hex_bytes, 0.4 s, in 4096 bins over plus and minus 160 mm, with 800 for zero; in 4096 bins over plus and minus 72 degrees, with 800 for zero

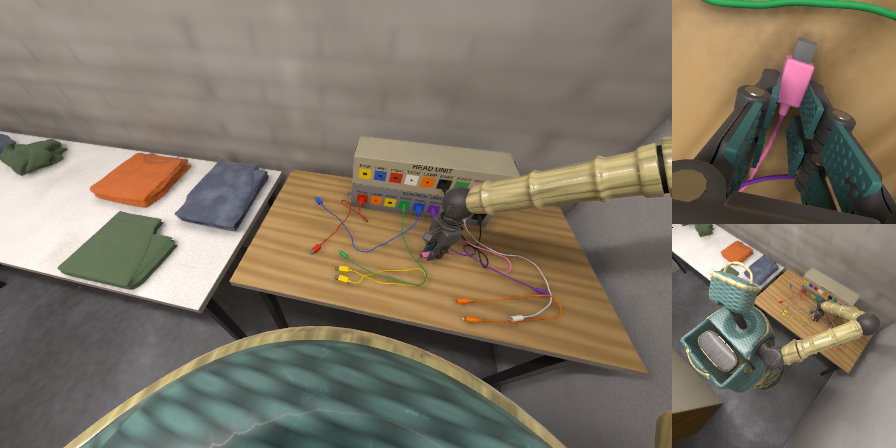R 331 684 465, 1 100 0, -21 0 98, 17. Base. Camera 702, 0 76 65, 100 0 0

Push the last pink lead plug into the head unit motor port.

7F77FD70E800800800FFF800800800
